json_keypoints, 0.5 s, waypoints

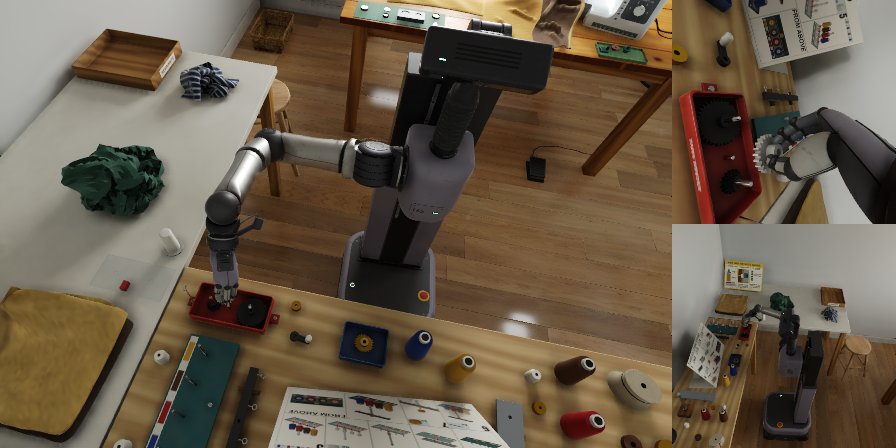R 430 -454 887, 16 -24 -96, 90 42 5, 12, tips 12 27 104, 19 51 104, 6 52 106, -8 36 47. Base. Camera 761 -202 1728, -55 -3 -83, -14 99 6
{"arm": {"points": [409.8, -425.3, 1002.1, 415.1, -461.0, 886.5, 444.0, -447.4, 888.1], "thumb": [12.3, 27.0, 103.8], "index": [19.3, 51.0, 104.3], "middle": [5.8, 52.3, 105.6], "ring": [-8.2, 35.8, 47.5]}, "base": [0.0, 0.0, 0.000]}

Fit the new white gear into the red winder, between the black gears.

{"arm": {"points": [409.9, -431.8, 949.5, 420.3, -465.0, 834.2, 438.5, -456.6, 835.2], "thumb": [11.7, 31.6, 102.9], "index": [19.3, 52.0, 104.3], "middle": [5.3, 45.0, 102.4], "ring": [-8.2, 36.8, 46.5]}, "base": [-0.1, -0.2, 0.000]}
